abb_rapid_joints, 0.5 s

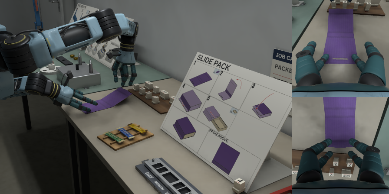R joints 106 30 -124 61 -57 82 137, 566 -242 864, -14 7 -99, 42 91 0, 39, tips 19 -28 131, 19 28 131, -19 28 131, -19 -29 131. L joints 32 0 -81 105 -20 -81 153, 400 -167 809, 78 -35 -53, -41 -91 0, 112, tips 19 66 131, 19 -66 131, -19 -39 132, -19 39 131. Torso joints 601. Base. Camera -555 -1027 1337, 80 48 -37, 51 -86 0
T_ROB_R: MoveAbsJ [106.4,29.9,-124.1,60.7,-57.4,81.6,136.7], vmax, fine, tool0;
T_ROB_R: g_MoveTo 39.4;
T_ROB_R: Set_thumb [18.6,-27.7,131.1];
T_ROB_R: Set_index [18.6,27.9,131.0];
T_ROB_R: Set_middle [-18.6,28.4,131.2];
T_ROB_R: Set_ring [-18.6,-28.7,131.0];
T_ROB_L: MoveAbsJ [31.7,-0.4,-81.5,104.5,-19.5,-80.5,152.7], vmax, fine, tool0;
T_ROB_L: g_MoveTo 111.7;
T_ROB_L: Set_thumb [18.6,66.1,131.0];
T_ROB_L: Set_index [18.6,-66.1,131.0];
T_ROB_L: Set_middle [-18.6,-38.9,132.1];
T_ROB_L: Set_ring [-18.6,38.8,131.5];
Set_torso [601.4];
Set_base [0.0,0.0,0.0];

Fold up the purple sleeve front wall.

T_ROB_R: MoveAbsJ [101.0,27.1,-123.9,53.8,-57.1,80.7,133.2], vmax, fine, tool0;
T_ROB_R: g_MoveTo 39.7;
T_ROB_R: Set_thumb [18.6,-27.9,131.1];
T_ROB_R: Set_index [18.6,28.3,131.4];
T_ROB_R: Set_middle [-18.6,27.7,130.9];
T_ROB_R: Set_ring [-18.6,-28.3,131.4];
T_ROB_L: MoveAbsJ [31.6,-0.2,-81.5,103.2,-19.4,-79.3,153.3], vmax, fine, tool0;
T_ROB_L: Set_middle [-18.6,-36.9,132.2];
T_ROB_L: Set_ring [-18.6,39.7,132.1];
Set_base [0.2,-0.1,0.0];
